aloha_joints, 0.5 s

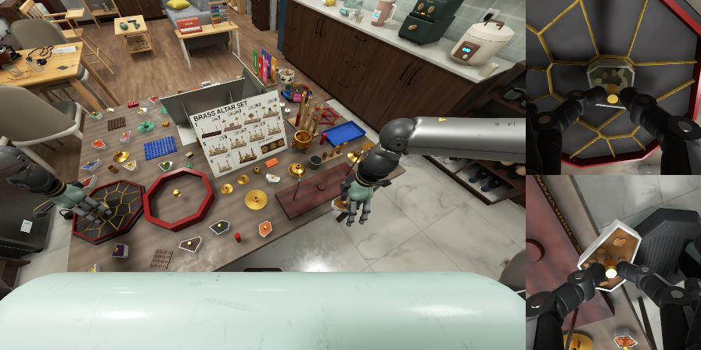R joints 106 59 -126 124 -68 -4 -38, 402 -303 141, -3 -1 -100, -99 -16 3, 8, tips 0 -16 144, 23 77 145, 0 10 147, -23 77 145. L joints 86 74 -121 60 -57 15 -43, 422 698 60, 3 2 -100, 55 83 3, 11, tips 0 15 146, 23 -81 144, 0 -14 147, -23 -81 144. Torso joints 791. Base. Head 0 56. Camera 125 1 725, 56 0 -83, 0 -100 0
[1.499, 1.299, -2.104, 1.046, -0.987, 0.257, -0.745, 0.09, 0.000, 0.015, 0.146, 0.023, -0.081, 0.144, 0.000, -0.014, 0.147, -0.023, -0.081, 0.144, 1.857, 1.024, -2.201, 2.160, -1.190, -0.067, -0.656, 0.07, 0.000, -0.016, 0.144, 0.023, 0.077, 0.145, 0.000, 0.010, 0.147, -0.023, 0.077, 0.145, 0.791, 0.000, 0.000, 0.000, -0.002, 0.972]

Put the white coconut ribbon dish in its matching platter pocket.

[1.644, 1.420, -2.028, 1.271, -1.169, 0.105, -0.639, 0.28, 0.000, 0.028, 0.145, 0.023, -0.097, 0.134, 0.000, -0.027, 0.146, -0.023, -0.097, 0.134, 1.858, 1.025, -2.201, 2.162, -1.190, -0.067, -0.656, 0.00, 0.000, -0.006, 0.140, 0.023, 0.077, 0.145, 0.000, -0.006, 0.139, -0.023, 0.077, 0.145, 0.791, 0.000, 0.000, 0.000, 0.001, 0.970]
